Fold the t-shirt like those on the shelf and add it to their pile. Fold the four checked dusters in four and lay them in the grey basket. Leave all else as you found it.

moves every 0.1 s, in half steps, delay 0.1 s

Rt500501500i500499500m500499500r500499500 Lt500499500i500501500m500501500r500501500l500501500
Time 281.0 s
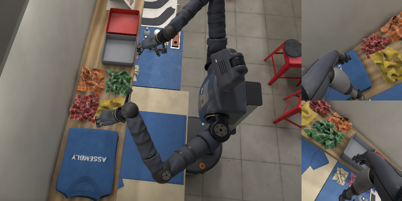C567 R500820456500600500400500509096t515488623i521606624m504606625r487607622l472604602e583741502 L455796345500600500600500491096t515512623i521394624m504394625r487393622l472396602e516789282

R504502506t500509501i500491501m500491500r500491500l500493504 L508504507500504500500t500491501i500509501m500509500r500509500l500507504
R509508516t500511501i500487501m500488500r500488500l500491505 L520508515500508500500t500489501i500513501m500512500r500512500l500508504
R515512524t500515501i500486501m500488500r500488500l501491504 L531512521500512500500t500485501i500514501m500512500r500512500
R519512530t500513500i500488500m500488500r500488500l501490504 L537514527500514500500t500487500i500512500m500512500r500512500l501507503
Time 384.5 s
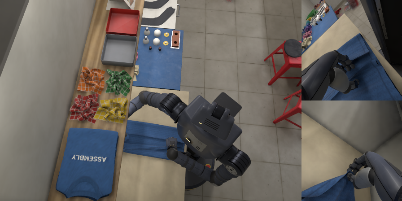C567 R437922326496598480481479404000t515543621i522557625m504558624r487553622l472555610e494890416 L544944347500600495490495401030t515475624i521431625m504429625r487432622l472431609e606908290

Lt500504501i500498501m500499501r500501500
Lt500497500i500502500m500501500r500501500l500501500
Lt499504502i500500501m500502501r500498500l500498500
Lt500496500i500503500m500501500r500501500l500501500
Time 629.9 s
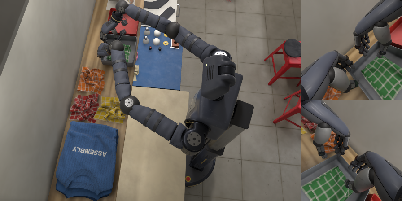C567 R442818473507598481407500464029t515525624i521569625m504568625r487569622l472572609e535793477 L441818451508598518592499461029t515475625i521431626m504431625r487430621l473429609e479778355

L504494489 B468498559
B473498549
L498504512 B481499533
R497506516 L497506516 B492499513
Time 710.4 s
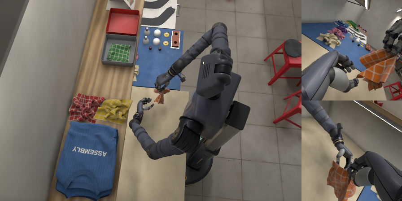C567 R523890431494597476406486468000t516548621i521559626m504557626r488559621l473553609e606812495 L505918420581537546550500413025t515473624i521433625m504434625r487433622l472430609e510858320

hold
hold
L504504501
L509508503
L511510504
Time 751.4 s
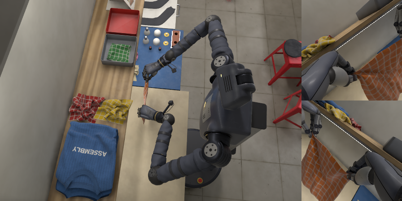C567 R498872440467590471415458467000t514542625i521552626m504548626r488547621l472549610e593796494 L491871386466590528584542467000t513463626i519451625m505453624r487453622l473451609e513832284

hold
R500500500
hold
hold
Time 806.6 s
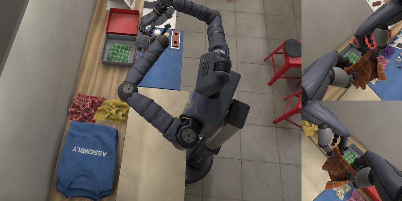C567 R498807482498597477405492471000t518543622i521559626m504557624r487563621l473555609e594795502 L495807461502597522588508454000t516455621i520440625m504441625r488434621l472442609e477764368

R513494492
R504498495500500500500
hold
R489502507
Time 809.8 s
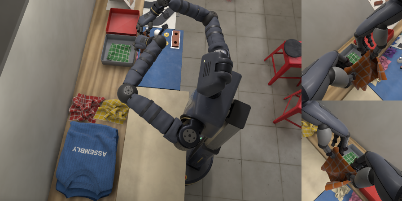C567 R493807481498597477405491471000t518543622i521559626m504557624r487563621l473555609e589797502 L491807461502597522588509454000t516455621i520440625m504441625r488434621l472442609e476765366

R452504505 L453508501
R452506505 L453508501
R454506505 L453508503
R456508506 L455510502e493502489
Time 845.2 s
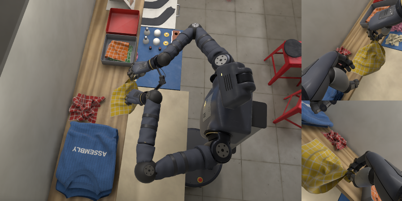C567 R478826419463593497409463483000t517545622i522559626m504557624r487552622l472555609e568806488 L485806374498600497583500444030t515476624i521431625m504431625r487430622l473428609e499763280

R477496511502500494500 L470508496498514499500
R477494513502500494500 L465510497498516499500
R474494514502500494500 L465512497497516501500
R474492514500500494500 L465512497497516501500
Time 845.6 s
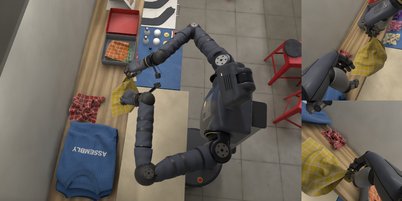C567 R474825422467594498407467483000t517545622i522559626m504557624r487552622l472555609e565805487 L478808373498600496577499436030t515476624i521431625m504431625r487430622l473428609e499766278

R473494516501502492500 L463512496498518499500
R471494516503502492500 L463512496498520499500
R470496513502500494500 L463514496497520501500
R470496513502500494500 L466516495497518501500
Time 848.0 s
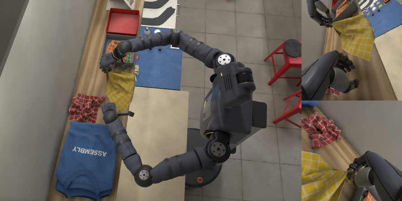C567 R441826431494600503402495482000t517546622i522559626m504556624r487552622l472555609e537798470 L450838366491599491520493402030t515476624i521431625m504431625r487430622l473428609e497787279

hold
hold
hold
hold
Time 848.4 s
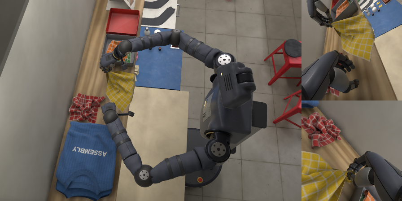C567 R441826432494600503402494482000t517546622i522559626m504556624r487552622l472555609e538798470 L450838366491599491520493402030t515476624i521431625m504431625r487430622l473428609e497787279

hold
hold
L516500508500486500500
L532500517500474500500
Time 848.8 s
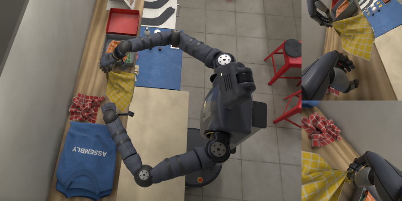C567 R441826432494600503402494482000t517546622i522559626m504556624r487552622l472555609e538798470 L450838366491599491520493402030t515476624i521431625m504431625r487430622l473428609e497787279

L537500521500472500500
L535500520500472500500e500486500
L532500517500474500500e497484503
Re497498501 L528502516500478500500
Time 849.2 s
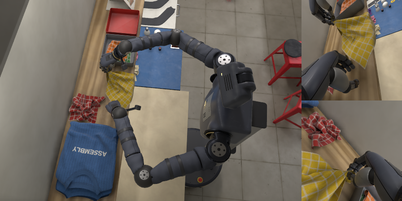C567 R441826432494600503402494482000t517546622i522559626m504556624r487552622l472555609e538798470 L457838370493599489539493408030t515476624i521431625m504431625r487430622l473428609e497785278

L525504515500482500500
L519500513502484501500
R501502498 L516506508500488500500
L513504506
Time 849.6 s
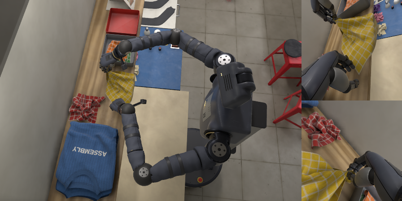C567 R441826432494600503402494482000t517546622i522559626m504556624r487552622l472555609e538797470 L463839373495599489553494415030t515476624i521431625m504431625r487430622l473428609e497783280

L509506505500498500500
L506510502
R498500499 L504512501
R496500499501500498500 L504514501
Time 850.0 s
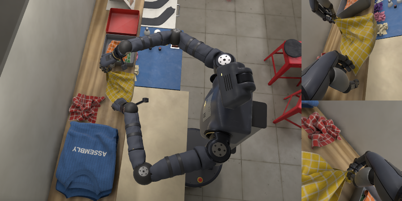C567 R441826432494600503402494482000t517546622i522559626m504556624r487552622l472555609e538797470 L465840374495599489555493417030t515476624i521431625m504431625r487430622l473428609e496784281

R494502500 L502512501
R489504501501500498500 L502508501
R487506502
R483506501499500497500
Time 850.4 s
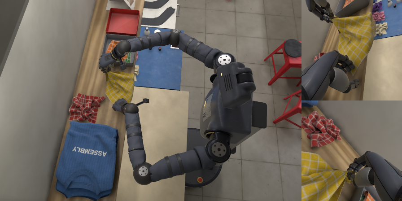C567 R440827432495600503402496482000t517546622i522559626m504556624r487552622l472555609e536797469 L465843375495599489555494417030t515476624i521431625m504431625r487430622l473428609e496785281

R481506500499500496500 Li501499501
R480506502
R480508502501500496500 Li501498501
R478508501
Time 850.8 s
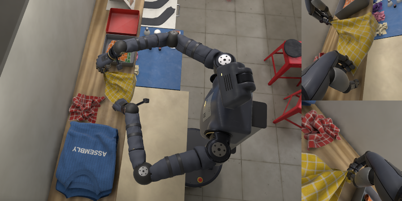C567 R436828432497600503402498482000t517546622i522559626m504556624r487552622l472555609e533797465 L465843375495599489555494417030t515476624i521432625m504431625r487430622l473428609e496785281

R477508500501500498500
R478506501501500498500
R480506502501500496500
R481508500 Li500497501
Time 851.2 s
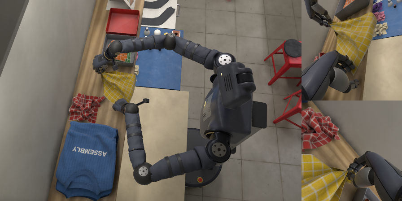C567 R431830432500600503402500482000t517546622i522559626m504556624r487552622l472555609e529796460 L465842375495599489555494417030t515476624i521432625m504431625r487430622l473428609e496785281

R483508501501500498500
R485504501501500498500
R487502502501500498500 Li500497500
R489502501
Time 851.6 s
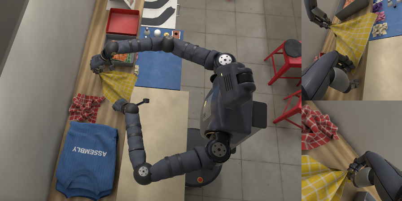C567 R427831432502600504402503482000t517546622i522559626m504556624r487552622l472555609e526795456 L465842375495599489555494417030t515476624i521431626m504431625r487430622l473428609e496785281

hold
hold
hold
R499502502
R499506502501500498500
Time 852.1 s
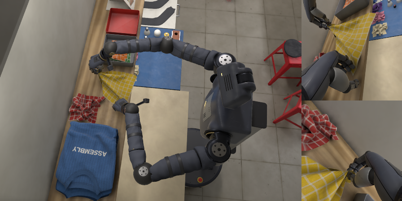C567 R426831432502600504402503482000t517546622i522559626m504556624r487552622l472555609e525794454 L466842375495599489555494417030t515476624i521431625m504431625r487430622l473428609e496785281

R498514499 L498504499
R498520499
R497524501501500498500
R497520501
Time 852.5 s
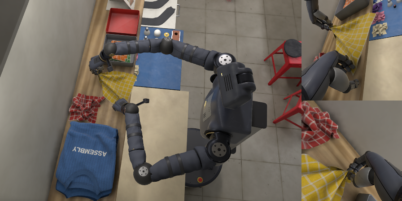C567 R426835432503600504402504482000t517546622i522559626m504556624r487552622l472555609e525795453 L465843375495599489555494417030t515476624i521431625m504431625r487430622l473428609e496785281

R498518499 Li500497501
R498512499t500509496i499490496m500497499r500502500l500501500
R497504501501500498500t499496500i499499498m500505500r500509500l499508501
Rt498481503i499510500m500513501r500517501l499515501
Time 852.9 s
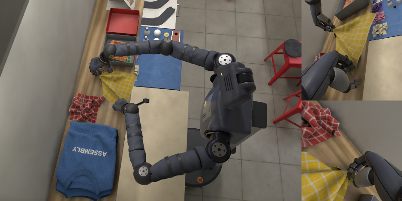C567 R426838433504600504402505482000t517545622i522559626m504557625r487553622l472555609e525797452 L465842375495599489555494417030t515476624i521431625m504431625r487430622l473428609e496785281

R498500499t498476503i500513500m500515501r500519500l499516500
Rt499479502i500513501m500512501r500513499l501512499
Rt499489500r500506499l502507499
Rt500496500i500502500m500502500
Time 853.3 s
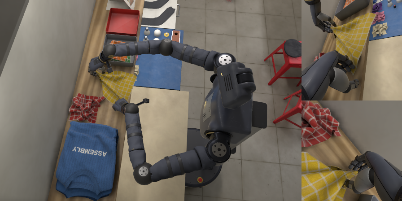C567 R426838432505600505402505482034t515523624i521571625m504572626r487572622l471572610e524796452 L465842375495599489555494417030t515476624i521431626m504431625r487430622l473428609e496785281

Rt500499500
Rl500501500
hold
Li501498500
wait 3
R500498500
hold
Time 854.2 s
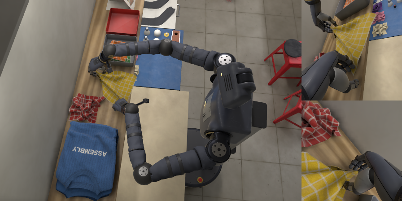C567 R425838432505600505402506482037t515521624i521572625m504573626r487573621l473575609e524796452 L465843375495599489555494417030t515476624i521431625m504431625r487430622l473428609e496785281

R500494500
R502488501499500502500
R504480501499500504500 Li500498501
R508474501499500504500
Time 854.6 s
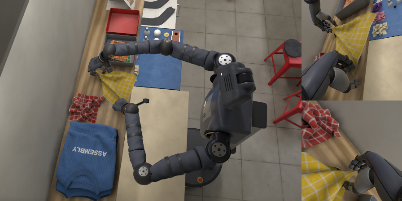C567 R426836432504600504402505482037t515521624i521572625m504573626r487573621l473575609e524796452 L465843375495599489555494417030t515476624i522431625m504431625r487430622l473428609e496785281

R510470501499500504500
R510468501499500504500
R508470501501500504500 Li500497501
R506474500
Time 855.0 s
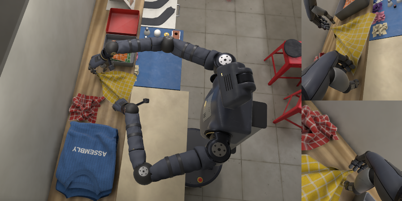C567 R428830432501600504402502482037t515521624i521572625m504573626r487573621l473575609e526795456 L465842375495599489555494417030t515476624i521431626m504431625r487430622l473428609e496785281

R504484499499500502500
Li500497500
R500500500
hold
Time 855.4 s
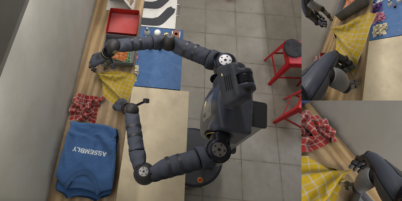C567 R429826432499600504402500482037t515521624i521572625m504573626r487573621l473575609e527794458 L465842375495599489555494417030t515476624i521431626m504431625r487430622l473428609e496785281

hold
R511500499499500504500
R523498500497500508500
R534498501497500509500e534512543 L500504500498500499500
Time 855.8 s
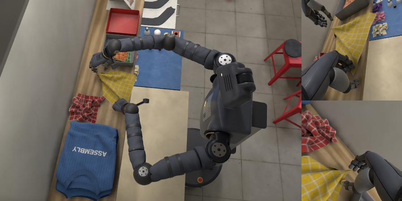C567 R430826432497600503402498482037t515521624i521572625m504573626r487573621l473575609e529795460 L465842375495599489555494417030t515476624i521430625m504431625r487430622l473428609e496785281

R540498501499500510500e538512545
R544498500499500510500e543512546
R547496499496500511500e544514545
R549496500497500514500 Li500498501
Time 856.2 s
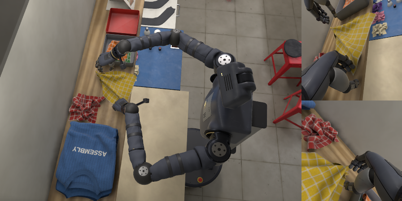C567 R439825432489599502402489483037t515521624i521572625m504573626r487573621l473575609e537798469 L465842375495599489555494417030t515476624i521430625m504431625r487430622l473428609e496785281

R551498500497500514500
R551496500497500514500
R553496499497502514500
R553498499495500515500
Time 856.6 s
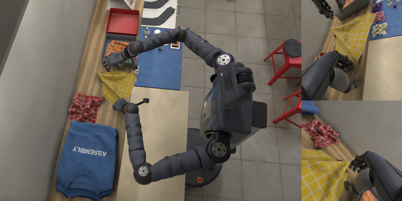C567 R450824432477597500404478483037t515521624i521572625m504573626r487573621l473575609e548801478 L465842375495599489555494417030t515476624i521431626m504431625r487430622l473428609e496785281

R551498500497500516500
R551498500497500514500 Li501498500
R549500500497500514500
R544502500497500516500
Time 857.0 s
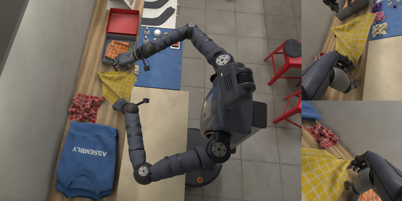C567 R461823432466594498407466484037t515521624i521572625m504573626r487573621l473575609e560804485 L465842375495599489555494417030t515476624i521431626m504431625r487430622l473428609e496785281

R540502499497500516500
R540504501497502516500
R540510501497502516500
R539516503496500518500
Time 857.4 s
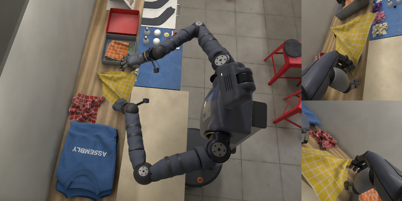C567 R470824431454589497412454486037t515521624i521572625m504573626r487573621l473575609e572805490 L465842375495599489555494417030t515476624i521430625m504431625r487430622l473428609e496785281

R540522501496500518500
R538526500495502520500
R535530502497502520500e551508505
R531532502498500518500
